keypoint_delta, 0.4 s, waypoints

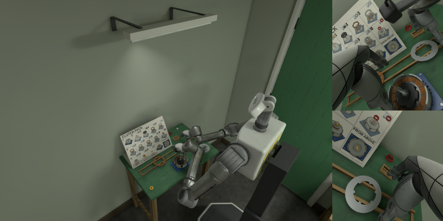R 159 1296 1244, 1 100 2, -57 -1 82, 104, tips 9 -10 133, 25 112 135, 6 112 135, -11 113 131. L 100 1248 1058, -4 100 3, 63 5 -77, 104, tips 9 10 133, 25 -111 135, 7 -113 136, -11 -43 71. Camera 1377, -1 61 80, 100 1 0

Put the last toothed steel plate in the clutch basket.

R460531481497501504502500497t500500500i500500500m500499500r500499500 L386511500483499491514502502t500500500i500499500m500501500r500500500
